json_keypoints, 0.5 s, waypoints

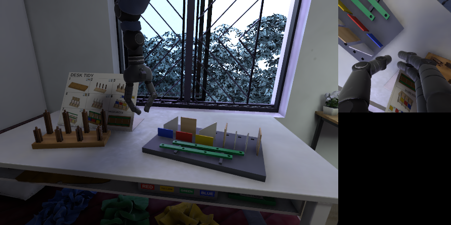R 767 -271 154, 4 -6 -100, -67 74 -7, 14, tips 0 -19 177, 15 18 178, -15 18 178. Base. Camera 147 -626 367, 89 34 -31, 36 -93 1
{"arm": {"points": [761.8, -263.9, 273.9, 778.4, -283.6, 155.4, 755.4, -258.2, 153.0], "thumb": [0.0, -19.3, 177.0], "index": [15.2, 17.5, 177.8], "middle": [-15.2, 17.5, 177.8]}, "base": [0.0, 0.0, 0.000]}

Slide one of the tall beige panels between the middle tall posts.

{"arm": {"points": [831.2, -394.4, 280.6, 847.7, -399.4, 160.6, 814.2, -390.0, 160.6], "thumb": [0.0, -19.5, 177.4], "index": [15.2, 17.9, 177.9], "middle": [-15.2, 17.9, 177.9]}, "base": [0.0, -0.1, 0.000]}
